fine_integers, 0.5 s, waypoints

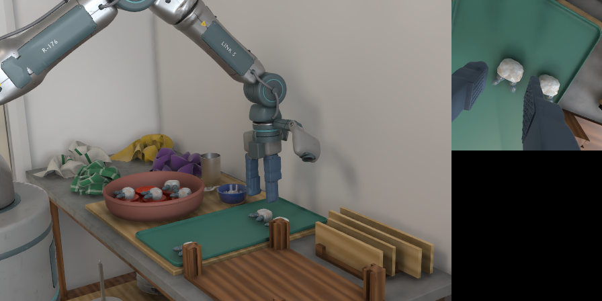R 664 1 80, 1 -5 -100, 33 -94 5, 47. Base. Camera 49 -1374 622, 33 90 -28, 93 -36 -4
66450,86,7958,30433,5207,64,4678,0,0,0

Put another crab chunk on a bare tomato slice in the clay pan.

66675,378,2987,30269,5479,88,4679,5,20,-1
